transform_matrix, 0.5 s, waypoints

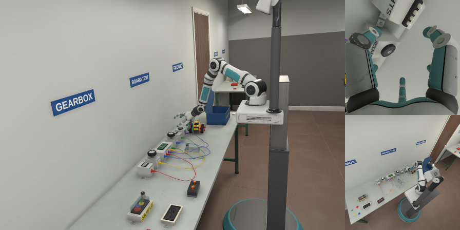R 712 -229 143, 79 -5 -61, 56 -33 76, 140, tips 0 -78 147, 74 -24 147, 45 63 146, -46 64 147, -74 -24 147. Base. Camera -59 1758 843, 38 -88 -28, -93 -37 -8
matrix: 0.240 0.563 0.790 0.712 0.943 -0.329 -0.052 -0.229 0.230 0.758 -0.610 0.143; gripper: 0.140; thumb: 0.000 -0.078 0.147; index: 0.074 -0.024 0.147; middle: 0.045 0.063 0.146; ring: -0.046 0.064 0.147; little: -0.074 -0.024 0.147
base: 0.000 0.000 0.000

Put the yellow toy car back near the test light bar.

matrix: 0.686 0.309 0.658 0.722 0.629 -0.707 -0.323 -0.345 0.365 0.636 -0.680 0.149; middle: 0.046 0.063 0.146; ring: -0.047 0.064 0.146; little: -0.074 -0.025 0.147
